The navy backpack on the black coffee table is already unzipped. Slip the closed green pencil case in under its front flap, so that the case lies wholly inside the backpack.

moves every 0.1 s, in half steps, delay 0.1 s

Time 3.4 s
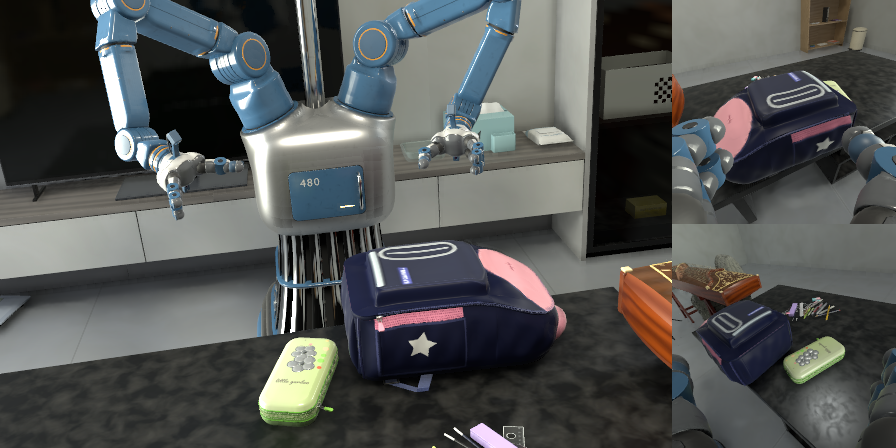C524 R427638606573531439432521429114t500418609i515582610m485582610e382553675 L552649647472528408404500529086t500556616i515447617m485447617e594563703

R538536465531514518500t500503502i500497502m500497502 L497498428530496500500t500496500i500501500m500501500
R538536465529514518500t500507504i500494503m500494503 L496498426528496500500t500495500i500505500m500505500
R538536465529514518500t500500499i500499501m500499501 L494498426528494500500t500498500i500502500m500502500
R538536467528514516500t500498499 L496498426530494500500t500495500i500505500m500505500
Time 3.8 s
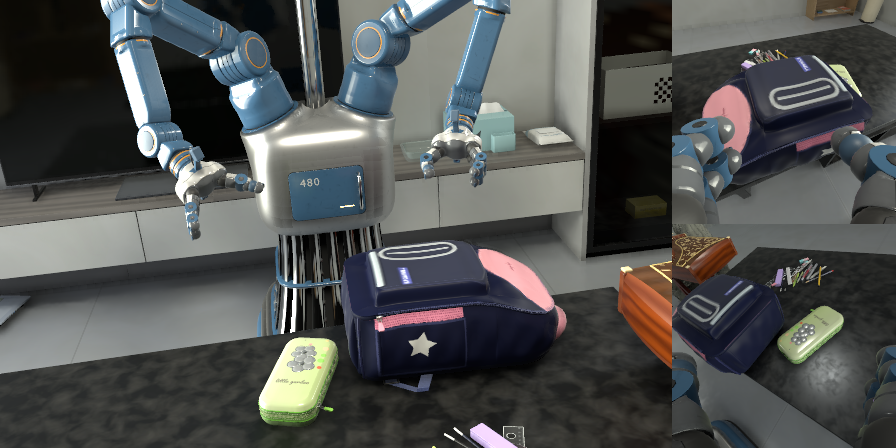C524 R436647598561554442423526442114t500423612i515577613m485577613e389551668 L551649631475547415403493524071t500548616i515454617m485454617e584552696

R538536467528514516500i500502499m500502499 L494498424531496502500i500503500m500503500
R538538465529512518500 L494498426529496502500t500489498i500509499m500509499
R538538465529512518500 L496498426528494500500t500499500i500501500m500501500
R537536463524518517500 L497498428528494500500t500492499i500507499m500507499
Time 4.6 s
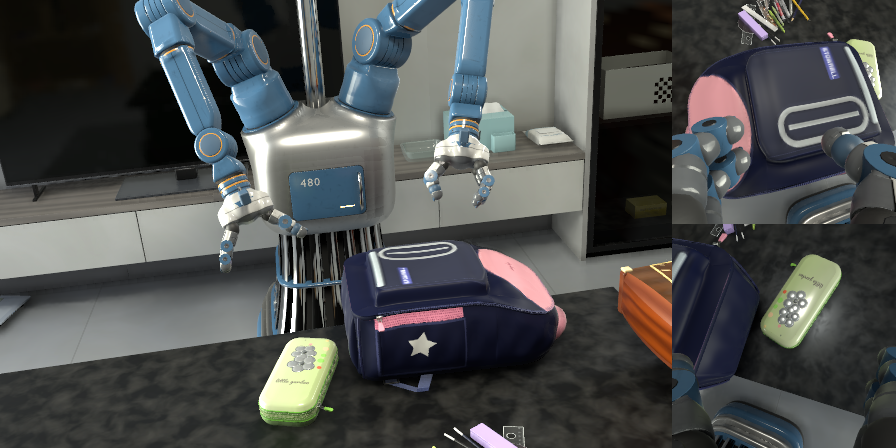C524 R452663584534582454407522471114t500420610i515579612m485579612e409558652 L549649602480577439402484512059t500542615i515460617m485460617e571547683

R517512480497516506500e480548486 L501502490509494495500
R527522472497522508500 L503506492513490492500
R534532465498530512500 L504510497519486487500
R537538461496532513500 L502510498520486485500
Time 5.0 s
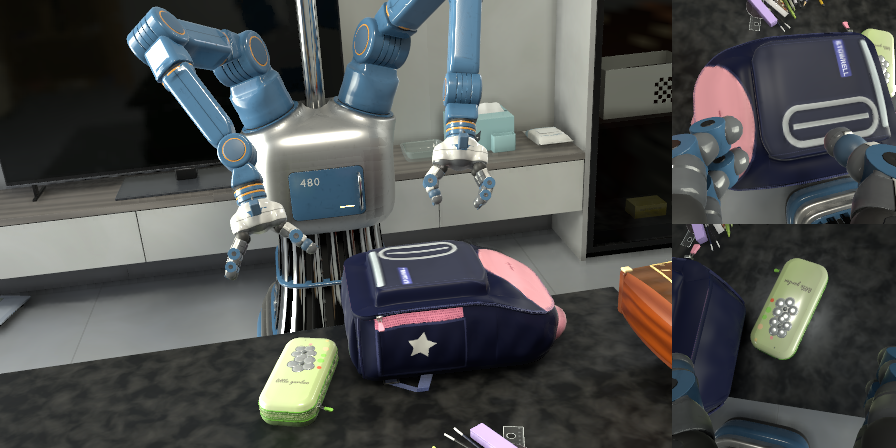C524 R457667578521583449402516486114t500420610i515579612m485579612e404569649 L549650600488583446401488504061t500543616i515459617m485459617e563545678

R541538460496532513500 L504510499520486485500
R541538460498534514500 L504508499517486488500
R539538461498534514500 L502504498513490490500
R536534467498528512500 L502502500507494495500
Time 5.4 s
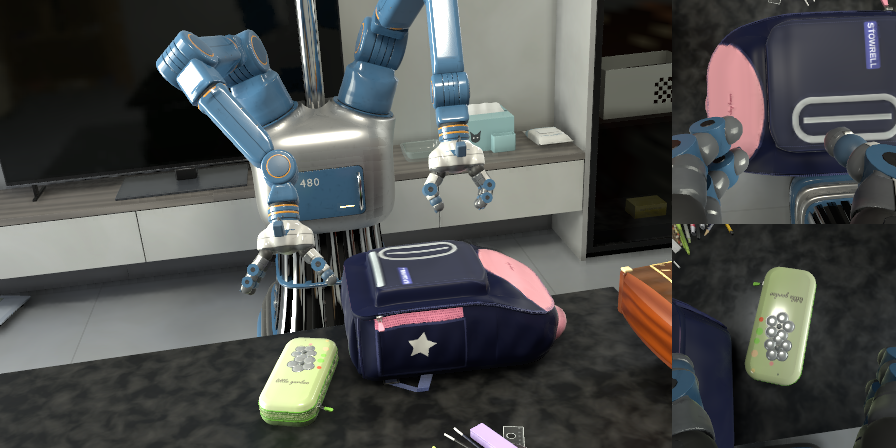C524 R466676569499583445401506511114t500420610i515579612m485579612e419581641 L550652599501590457400498493061t500543616i515459617m485459617e547542671

R529526474497522510500 L500502502504498497500
R516514486497512506500
R505504495498504502500
hold
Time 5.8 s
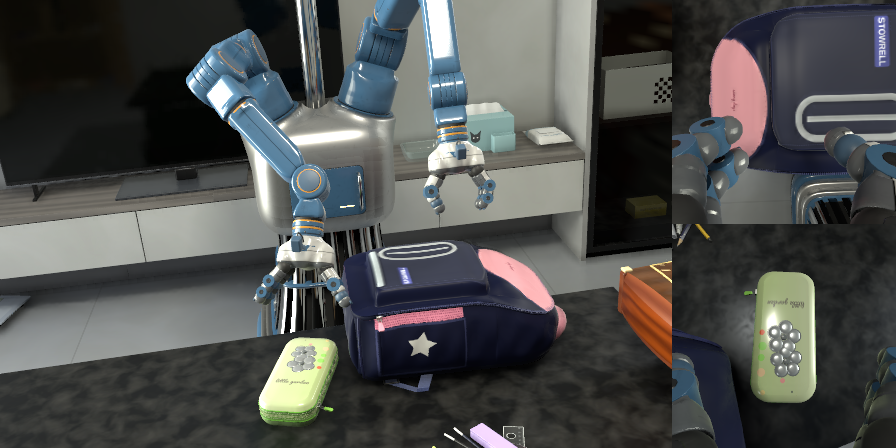C524 R471681564486582444403500524114t500420610i515579612m485579612e433590638 L550653599503592460400500491061t500543616i515459617m485459617e544543670

hold
R497520494 L499522492507500505500
R494540487500498500500 L498548482514500512500
R494558483 L499570474518502518500
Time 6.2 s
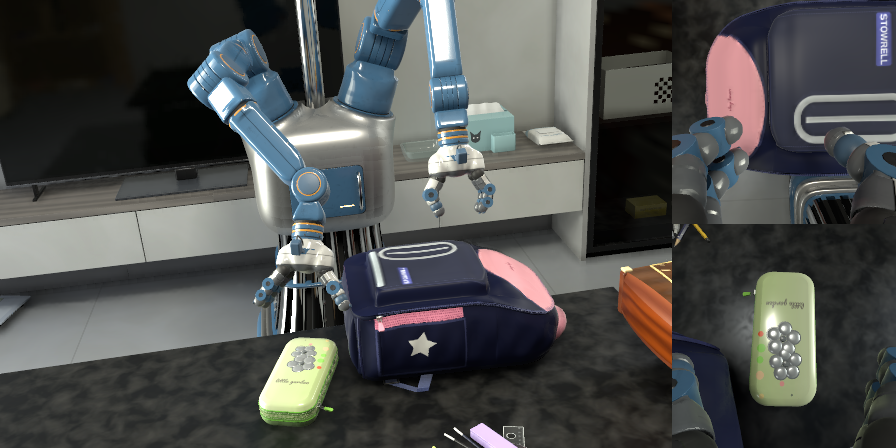C524 R470683563486582444403501525114t500418609i515579612m485579612e434592638 L550656598501593463400498491061t500543616i515459617m485459617e545544668

R496580482503496504500t500503502 L498578472521502519500
R500596482t500508506 L498582472518502518500
R506608481t500513511 L495584474514502512500
R500500500503502506500t500513512i500505496m500505496 L504476503495500495500
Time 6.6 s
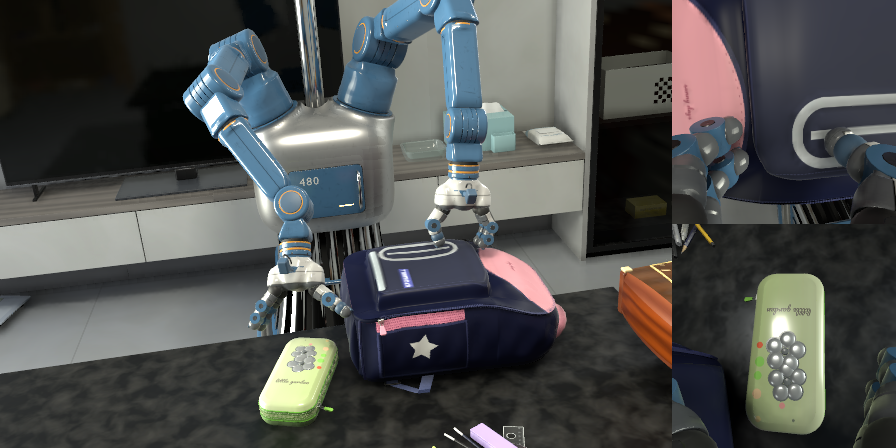C524 R468690558498581441403514521114t500407598i515579612m485579612e431599638 L549672593488596476401486492061t500543616i515459617m485459617e555563660

R494480515t500513511
Rt500502501
Rt500497498
Rt500496497 L501506496
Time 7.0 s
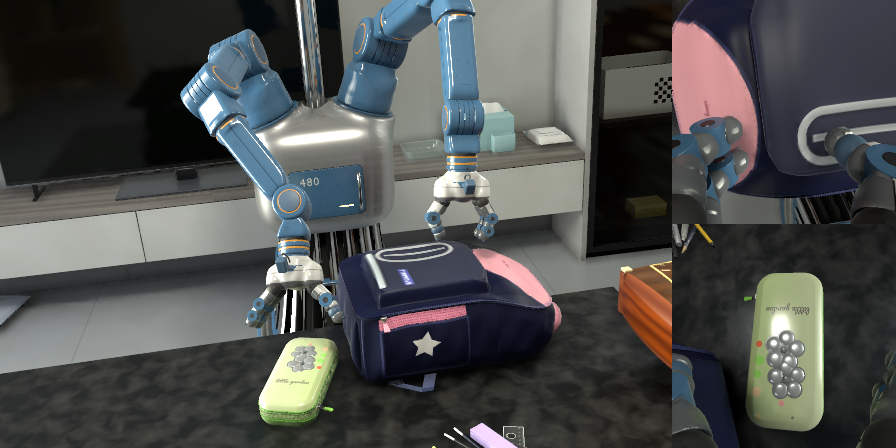C524 R467689559496581442403511522114t500419609i515584609m485584609e429598638 L550667594492596473401489492061t500543616i515459617m485459617e554558662

hold
R498500500501500508500t500505504i500495504m500495504 L496506501502496502500
R497514492504500518500t500505504 L493532495507490507500
R497524490504500518500 L489550491509490509500
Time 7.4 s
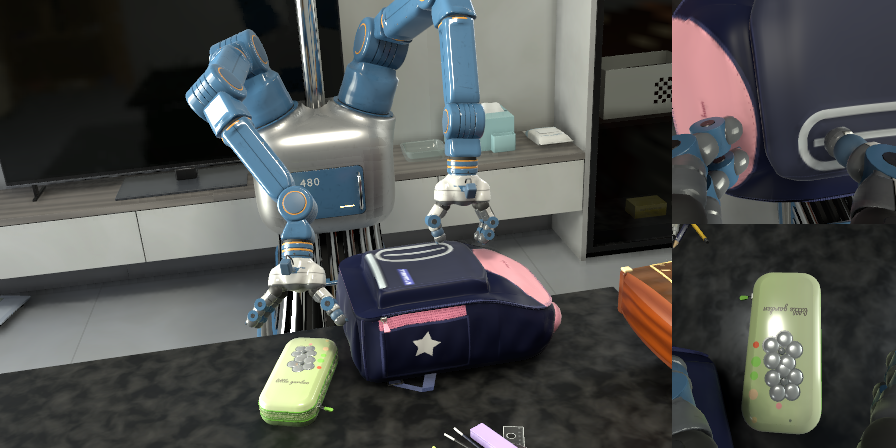C524 R467690559492582443403505522114t500418609i515583610m485583610e432598638 L549669594491596474401488489061t500543616i515459617m485459617e553559662

R499534494504500514500t500501501 L489560493505492505500
R499542496t500505503i500496503m500496503 L487566494503496504500
R502546498t500502502i500497502m500497502 L485568494
R500544498t500504502i500495502m500495502 L485566494
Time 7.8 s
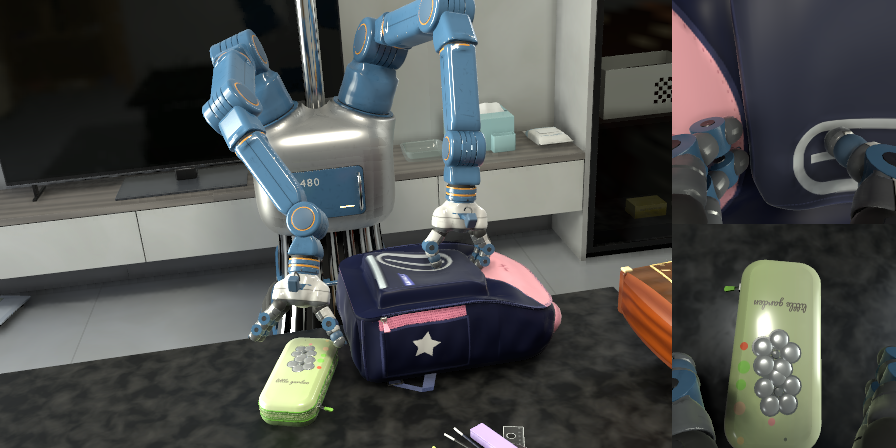C524 R467698557485582445402497522114t500422612i515579613m485579613e439607638 L546682592488597478403484484061t500543616i515459617m485459617e553570656

R502538498t500500499i500499501m500499501 L487562496
R500532500t500499500 L488558498
R500530500i500501499m500501499 L486556498
R500526500 L486554498
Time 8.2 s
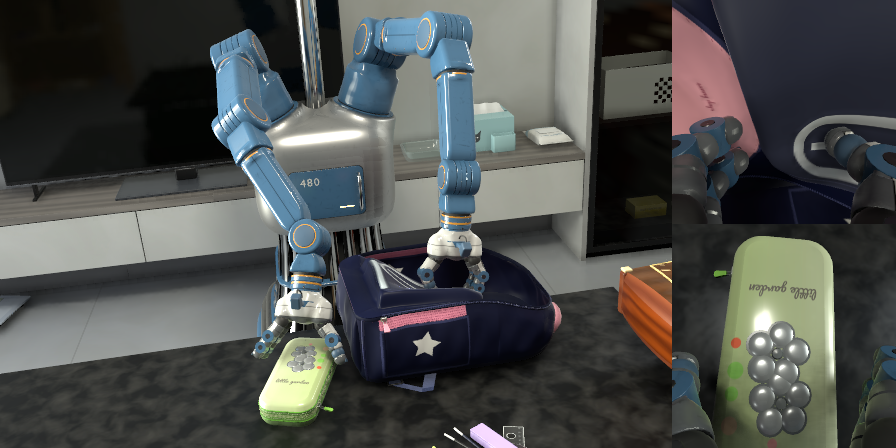C524 R467706557485582445402497522114t500422612i515577614m485577614e442616640 L543696591488597478403484484062t500544616i515459617m485459617e551582652

R500522500 L488550500
R500516500 L492544501
R500508502 L498536500t500498500
L502528500
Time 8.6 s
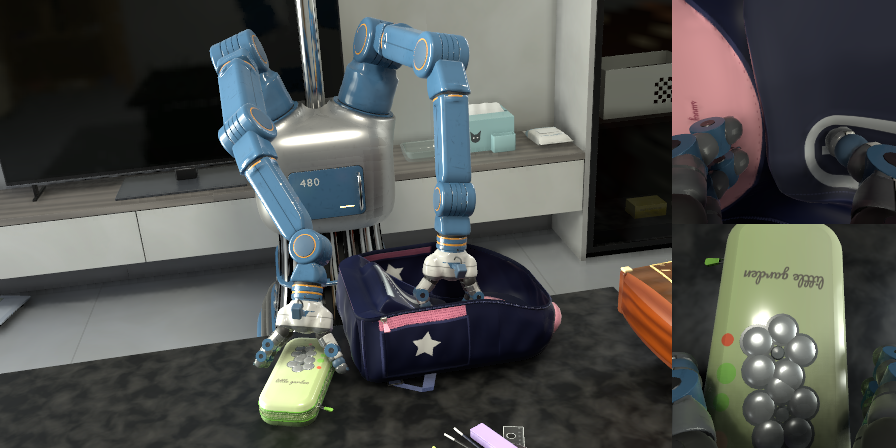C524 R467711557485582445402497522114t500422612i515576614m485576614e445621642 L541707591488597478403484484062t500544616i515459617m485459617e549592650

R498498500500500502500 L502520500
L502514500t500499500
R500500500 Lt500499501m500499501
Lm500498501
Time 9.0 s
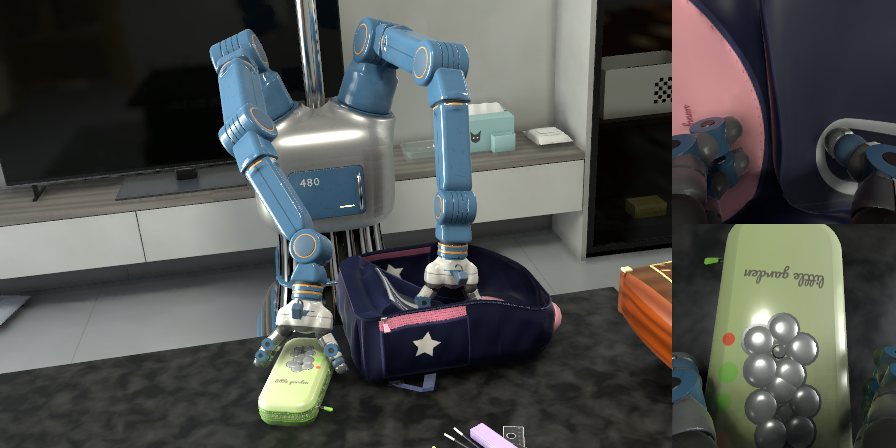C524 R467711557484582445403496522114t500422612i515577614m485577614e445622642 L542710591488597477402485484061t500543616i515459617m485460616e549596650

hold
Lt500498500m500497501
Rt500504503i500496503m500496503 Lt500494499i500505500m500504501
hold
Ri500495503m500495503
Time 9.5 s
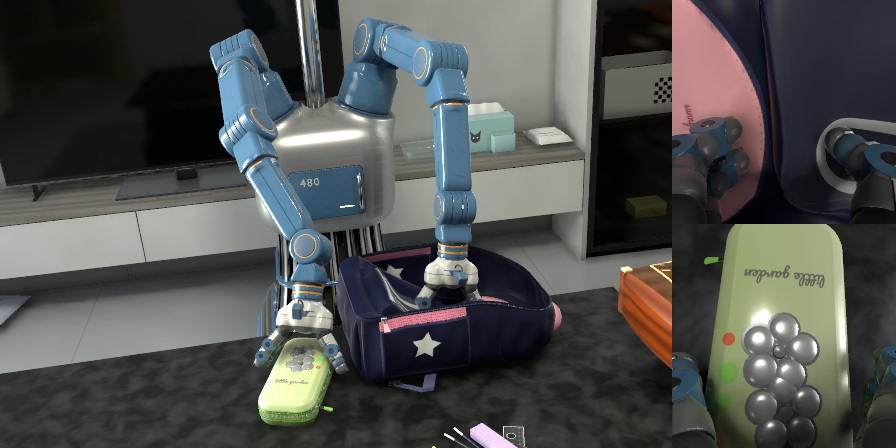C524 R467711557484582445403496522114t500423612i515576614m485576614e445622642 L542710591489597478402485484060t500543616i515460617m485461616e548596650

Ri500493502m500493502 Lt500495500i500505500m500504501
Ri500492502m500497502 Lt500495500i500505500
Ri500496501m500501500 Lt500495500m500505500
Ri500495500 Lt500495500i500504500
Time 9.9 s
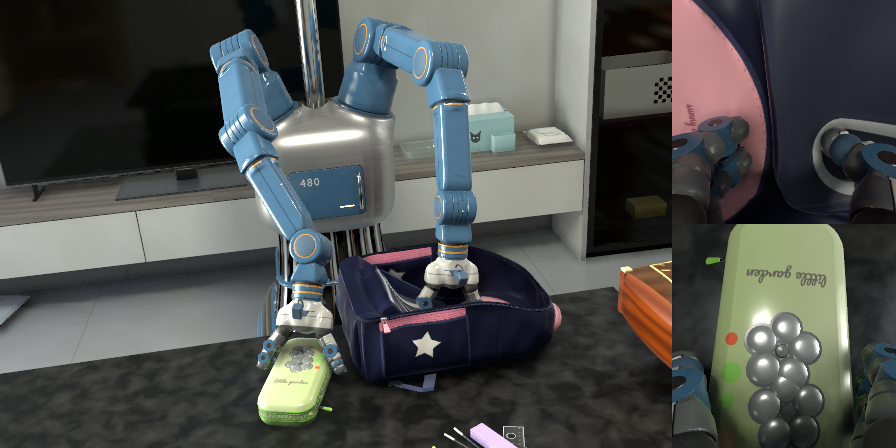C524 R467711557484582445402496522114t500425614i515569617m485571617e445622642 L542710591489597478402485484053t500540616i515465617m485462617e548596650

Ri500496500 Lt500495500i500504500
Ri500496500m500499500 Lt500494499i500504500m500499500
Ri500496499 Li500504500
Ri500496499 Lt500494499i500504500
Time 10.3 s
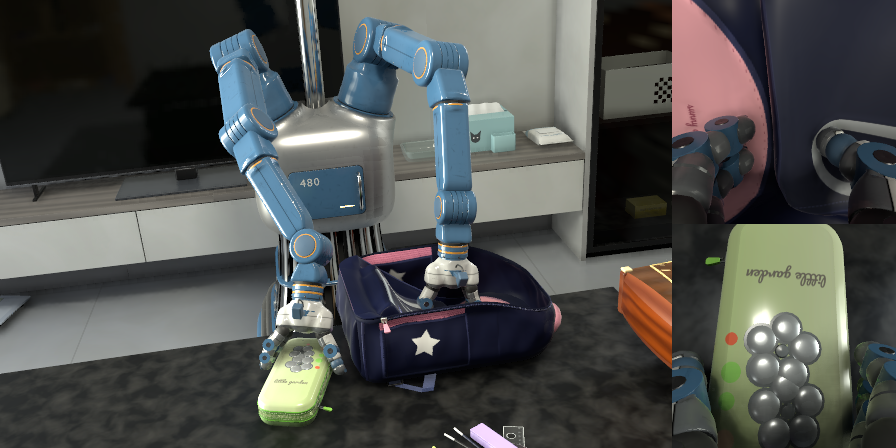C524 R467711557484582445403496522114t500425614i515563618m485574616e445622642 L542710591489597478402485484047t500536616i515470617m485464617e548596650

Ri500496500 Lt500495500i500504500
Rt500505503i500498501m500497502 Lt500499500i500504500m500499501
Rt500513506i500492502m500490504 Lt500501500i500504500
Rt500520507i500485502m500484505 Li500505500
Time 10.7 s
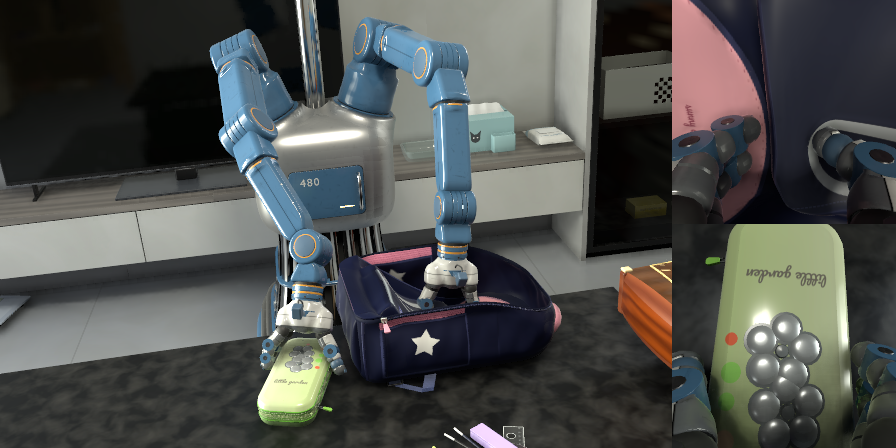C524 R467711557484582445403496522114t500426614i515561617m485573616e445622642 L541710591488597478402485484043t500534616i515474617m485462617e548596650

Rt500522507i500482502m500482506 Li500505500
Rt500521506i500480501m500483505 Li500505500
Ri500479501 Li500505500
Li500505500
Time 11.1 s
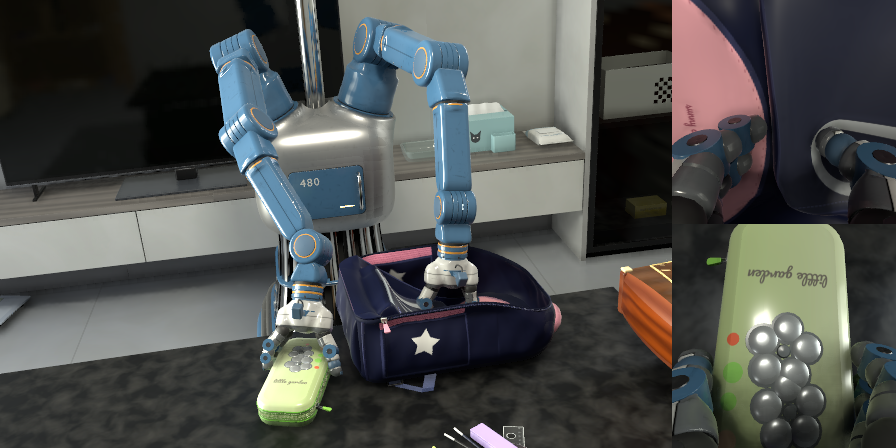C524 R467711557484582445403496522109t500432617i515560618m485568618e445622642 L542710591489597478402485484043t500536616i515478617m485463617e548596650

Li500505500
Li500505500
Li500506501
Li500507503
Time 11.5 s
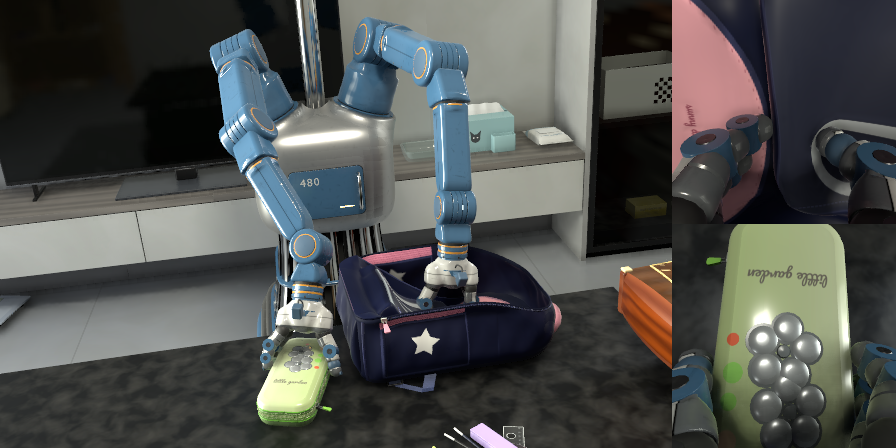C524 R467711557484582445403496522109t500432617i515560618m485568618e445622642 L542710591489597478402485484041t500537616i515483618m485463617e548596650

Li500508502
Li500508499
Li500508497
hold
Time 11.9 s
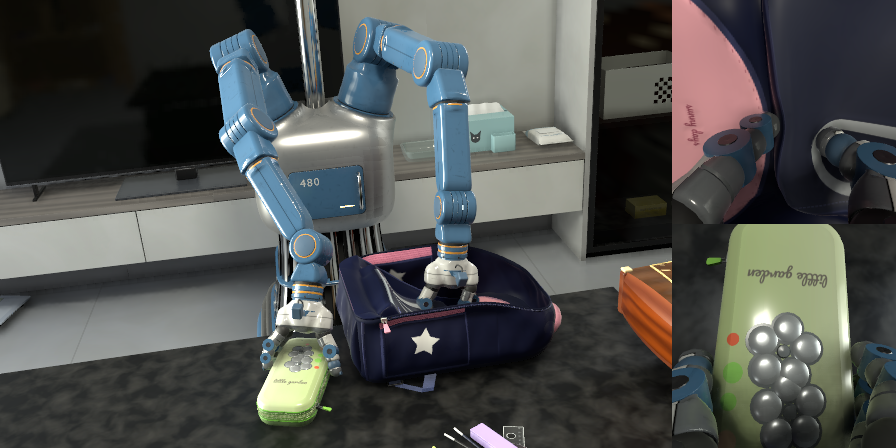C524 R467711557484582445403496522109t500432617i515560618m485568618e445622642 L542710591489597478402485484038t500537616i515489621m485463617e548596650

hold
hold
hold
Rt500517505i501478501m499484505
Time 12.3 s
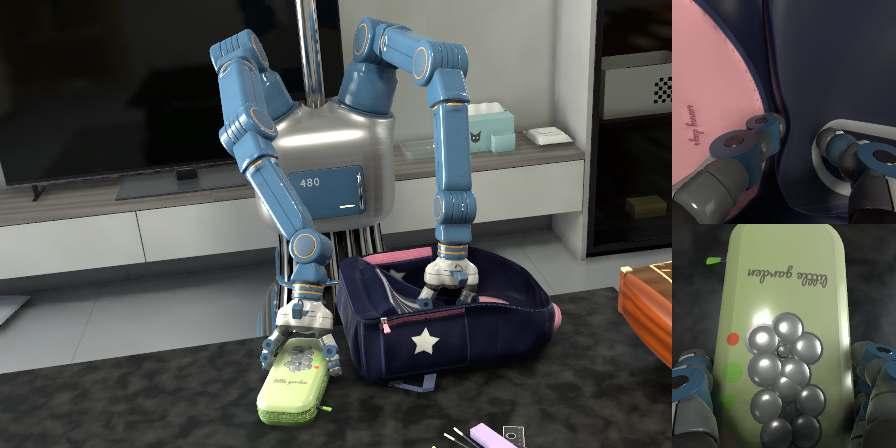C524 R467711557484582445403496522109t500432617i515560618m485568618e445622642 L542710591489597478402485484037t500537616i515492620m485463617e548596650

Lt500495498i500501499m499502500
Lt500488496i500508496m499507499
Lt500482493i500514492m499513497
Lt500482493i500515491m499514497
Lt500485494i500515490m500514496
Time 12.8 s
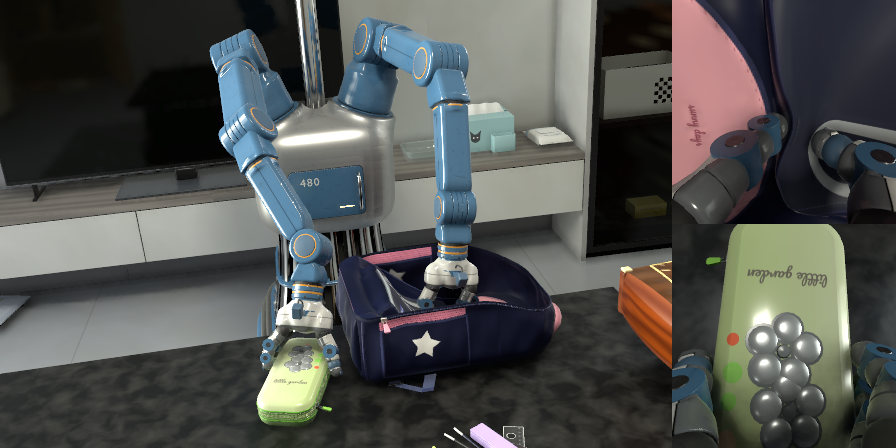C524 R467711557484582445403496522109t500432617i515560618m485568618e445622642 L542710591488597478402485484026t500530614i515496618m485467616e548596650

Lt500489496m500510497
Lt500492498i500509493m500507498
Lt500493498m500505499
Lt500493498i500510492m500504500
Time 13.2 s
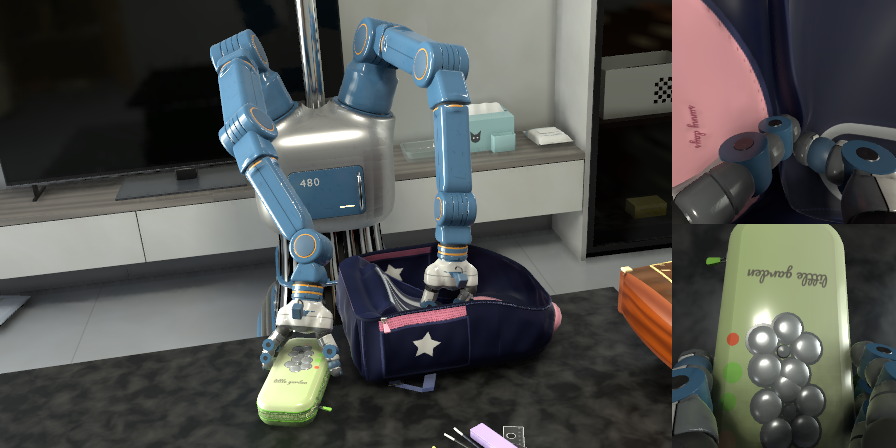C524 R467711557484582445403496522109t500432617i515560618m485568618e445622642 L541711591488597477403484484004t500518610i515502614m485480612e549597650

Lt500493497m500503500
Lt500492497m500503500
Rt500516505i501477501
hold
Lt500492496m500502499
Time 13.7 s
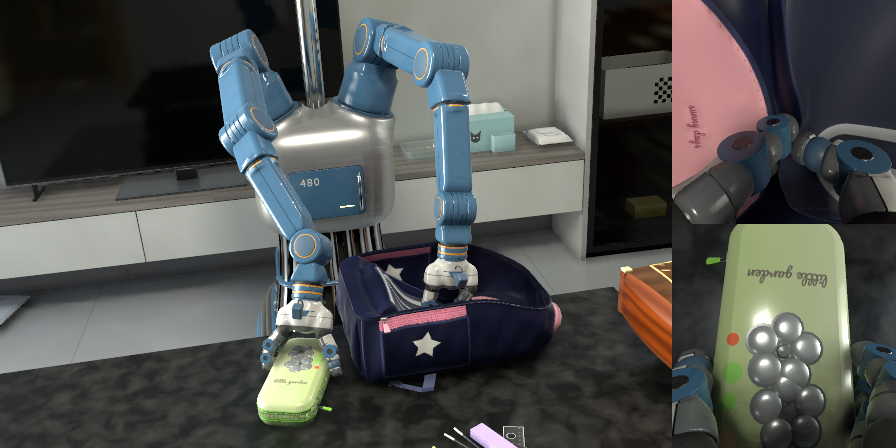C524 R467711557484582445403496522109t500432617i515560618m485568618e445622642 L541711591488597477403484484000t500516611i516501615m485485612e549596650

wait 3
Rt500516505m498485504 L500500500
L500498500m500501500
L500496502
L500494500
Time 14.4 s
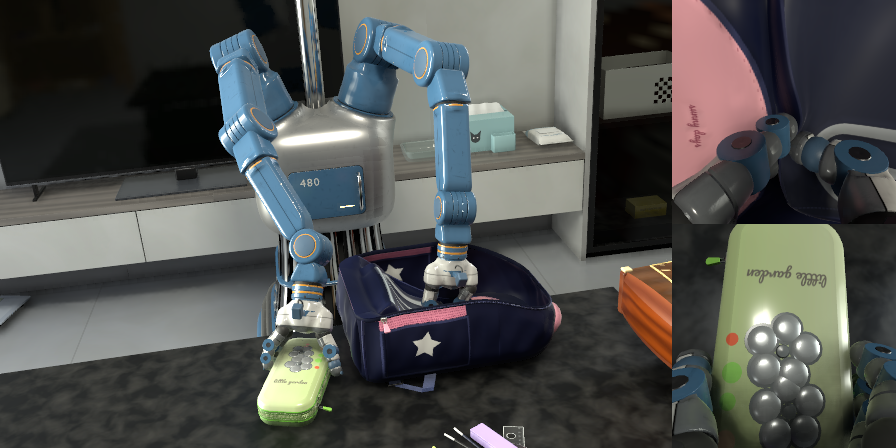C524 R467711557484582445403496522109t500431617i515560618m485566618e445622642 L541710591488597477403484484000t500515611i516501615m485486612e549596650

Rm499488504 L500494500t500492496
L500494500m500502500
L500494500
Lt500492495m500502499
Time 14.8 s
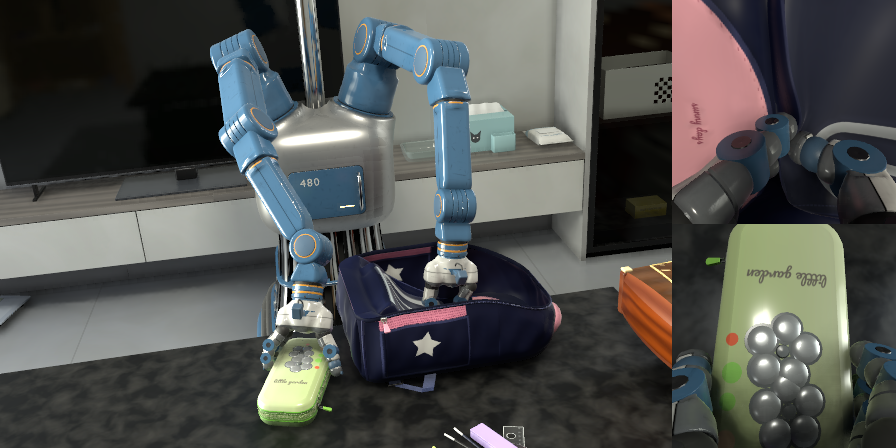C524 R467711557484582445403496522109t500431617i515559618m485567618e445622642 L541709591488597477403484484000t500514612i517500615m485486613e549595650

hold
L500498498m500502499
hold
L500498500
hold
R498494500 L500492500
R490482499 L500480500
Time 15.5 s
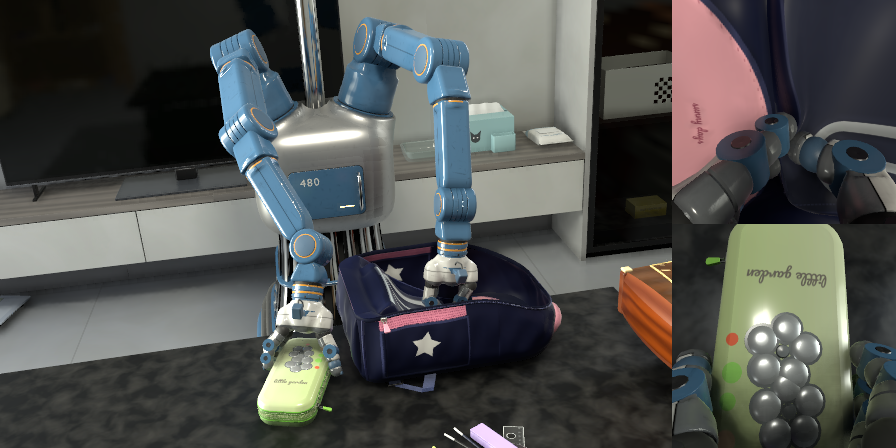C524 R467711557484582445403496522109t500431617i515559618m485567618e445622642 L541708591488597477403484484000t500514612i517500616m485487612e549594650

R479470497 L500464500
R473462495t500515505i501476501 L500454500
R465462496500498500500 L498448500e507456507
R452464500500496500500 L498446500
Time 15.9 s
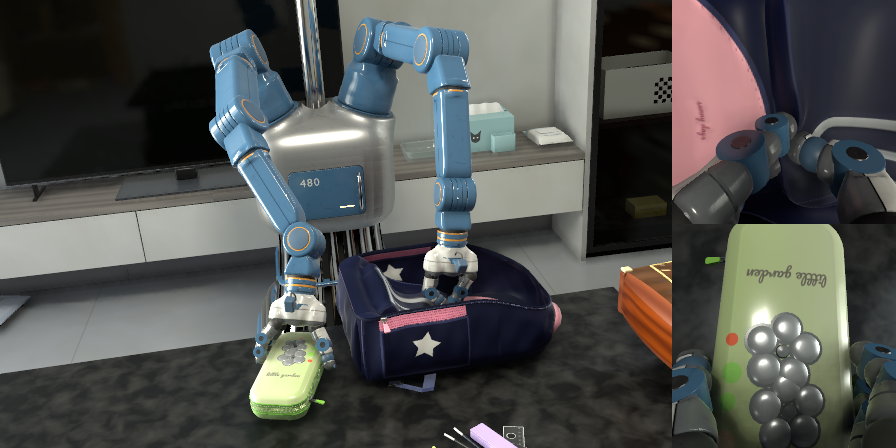C524 R463706556484582445403496522109t500431617i515559618m485567618e440615640 L541702591488597477403484484000t500514611i517500616m485487612e549588651

R440468504500494500500 L496444501
R434472505500492500500 L492442501
R434474505500492498500 L490438499500500498500
R432474507500490500500 L492438499499500496500
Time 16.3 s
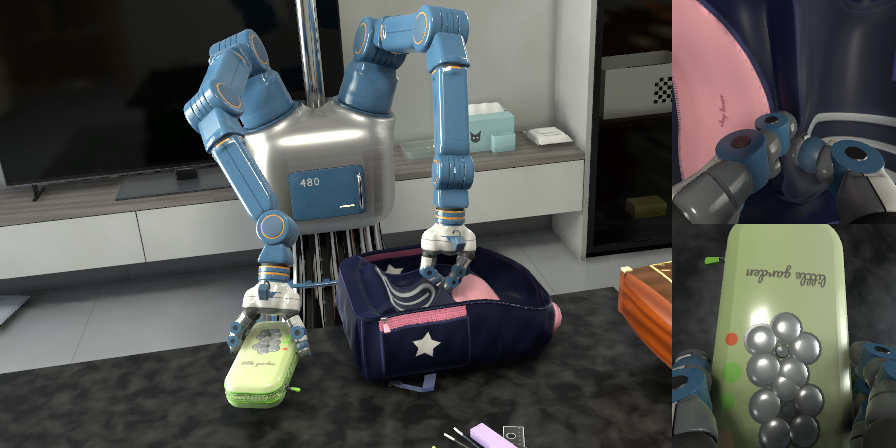C524 R451699557487582444402496517109t500431617i515559618m485567619e428605638 L540690591488597477403484484000t500512611i518500615m485487612e549577652

R430478507500486500500 L488436498499500492500
R429482509500482500500 L486434500498500488500
R427484510500482500500 L484432500498500484500
R427484510500482500500 L486432498498500484500
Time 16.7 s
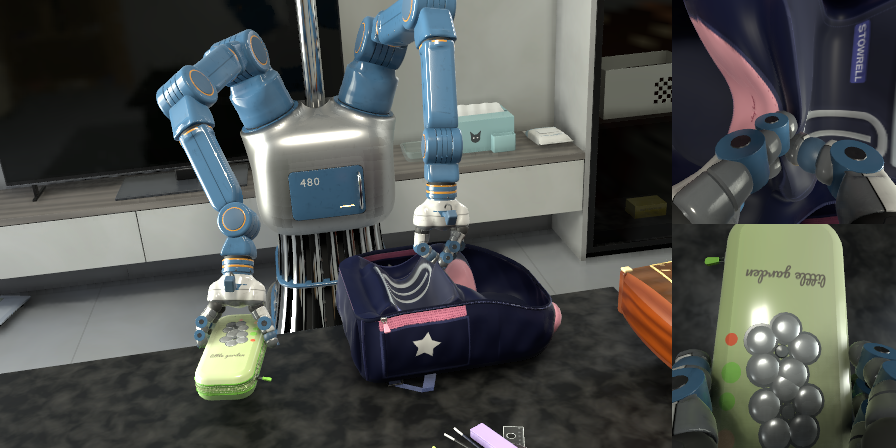C524 R436694558493582443400496507109t500431617i515559618m485566619e415597640 L538676590494597476402490484000t500512610i518500615m485487612e542565655

R427484510500482500500 L481434496496500486500
R429482509498482500500 L473438495496500488500
R435484509498482500500 L469446496497500492500
R445488509500484500500e483480508 L469458496497500494500
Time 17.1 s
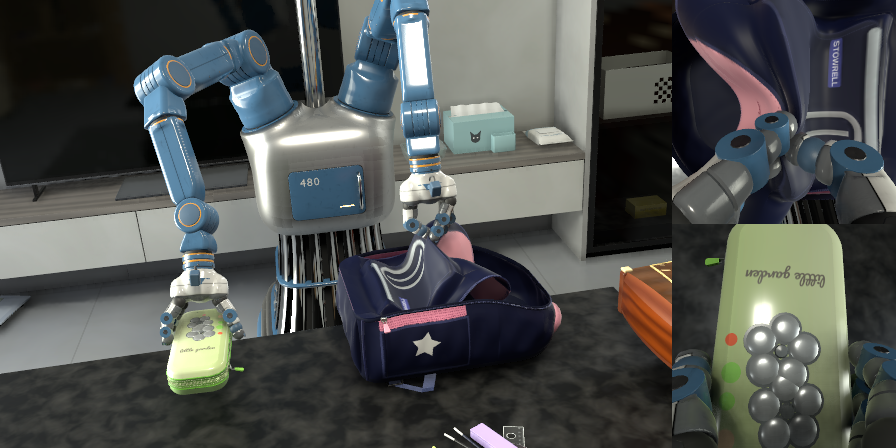C524 R420691560501582442400496493109t500430617i515559618m485566619e404592644 L534662590504596474401500484000t500512610i518500615m485487612e531554658

R454490506500488500500e468498514 L473466497496500497500
R452490504500490500500e434520533 L471468498496500497500t500495497
R450488506500488500500t500515505m499490503e425530540 L471466496
R456488506500488500500e442526534 L477470497498500498500
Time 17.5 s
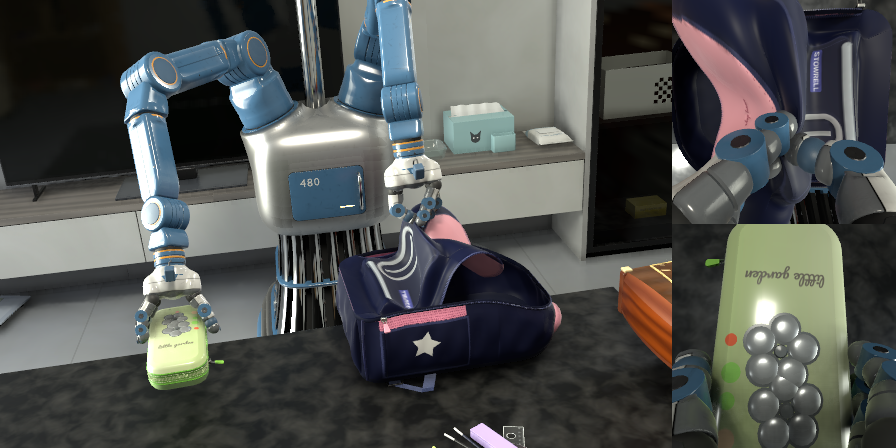C524 R408689561507582443402496483108t500430617i515558618m485566619e395591648 L527653589507596471401503484000t500512610i518500615m485487612e524548661

R478494503t500518503i500490499m500488502 L490484499498500498500
Rt500518498i499494498m501486499
Rt500488495i499493499m501509496
Rt500485494i499493499m501511495
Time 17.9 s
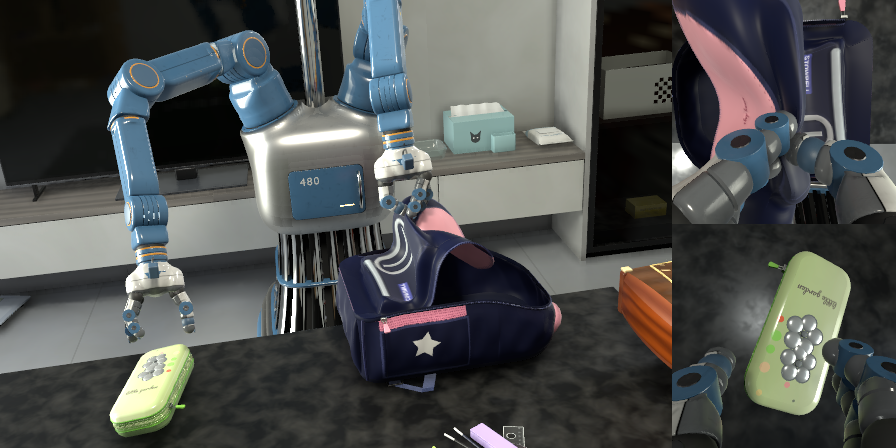C524 R403688562510582443403496478070t500451622i516538618m484551622e387595653 L524650588509595470401504484000t500512610i518500615m485487612e521546662

Rt500488495i500494499m500508496
Rt500496497i500494500m500502498
Rt500501499i500494500m500498499
Rt500504500i500495500m500496500
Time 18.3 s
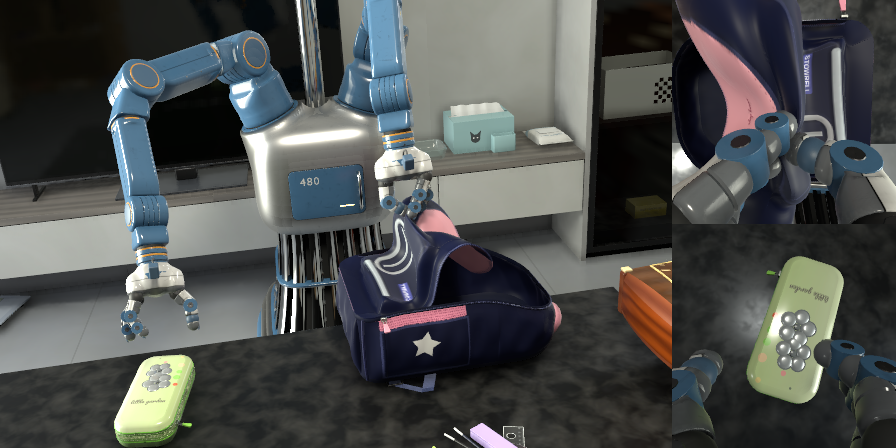C524 R403688562510582443403496478082t500440616i515531617m485558618e387595653 L524650588508595470401504484000t500512610i518500615m485487612e521546662

Rt500504500i500494500
Rt500504500i500494500m500496500
Rt500504500i500494500m500496500
Rt500504500i500494500m500496500
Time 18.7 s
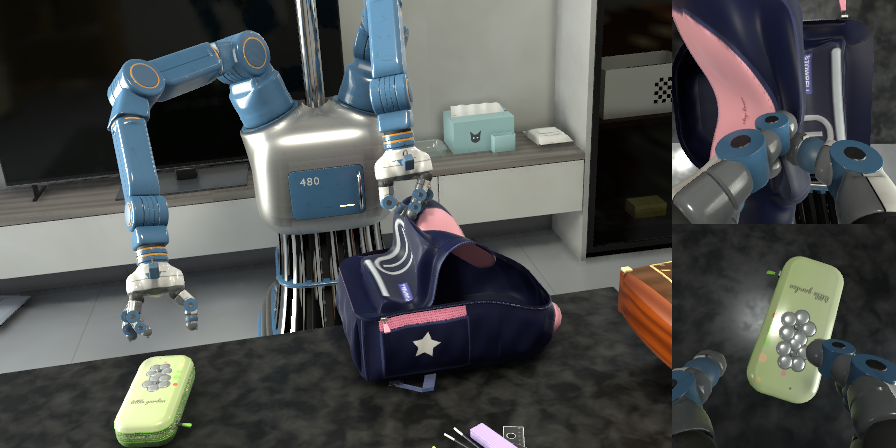C524 R403688562510582443403496478074t500443616i515525618m485555618e387595653 L524650588508595470401504484000t500512610i518500615m485487612e521546662

Rt500504500i500494500m500496500
Rt500504500i500494500m500496500
Rt500504500i500494500m500496500
Rt500504500i500493500m500496500
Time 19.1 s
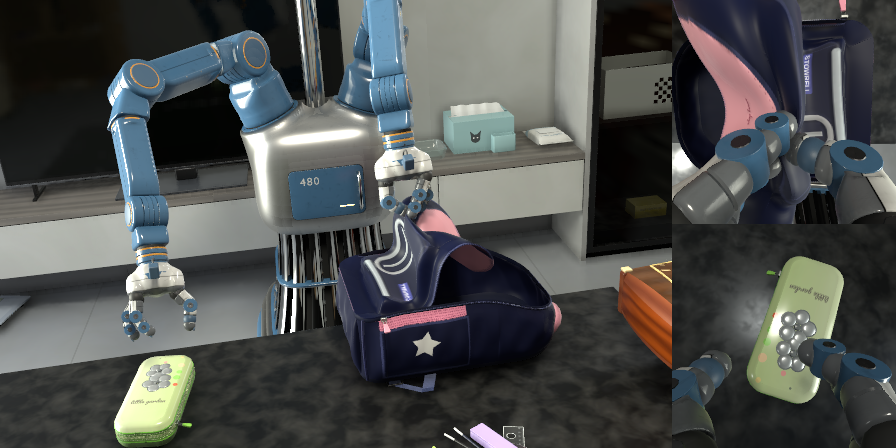C524 R403688562510582443403496478065t500447616i515519618m485551618e387595653 L524650588508595470401504484000t500512610i518500615m485487612e521546662

Rt500504500i500492502m500495500
Rt500504500i500492501
Rt500505500i500492500m500495500
Ri500493498m500495500
